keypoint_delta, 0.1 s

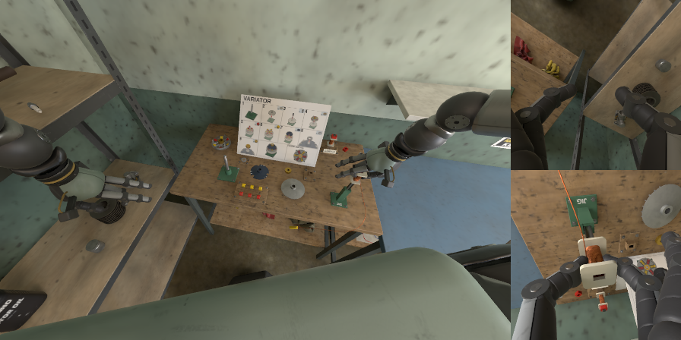R 377 500 356, -12 98 19, -97 -15 18, 11, tips 0 -15 144, 23 78 145, 0 13 147, -23 78 145. L -405 440 210, 0 100 1, -95 0 -33, 44, tips 0 32 145, 23 -103 129, 0 -30 146, -23 -103 129. Base. Head -10 53. Camera 1517, 0 80 60, 100 0 0

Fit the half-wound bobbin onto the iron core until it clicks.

R500500499490498503510502499t500533480i500500500m500450459r500500500 L500500500t500499500i500500499m500500500r500500500 B500500500
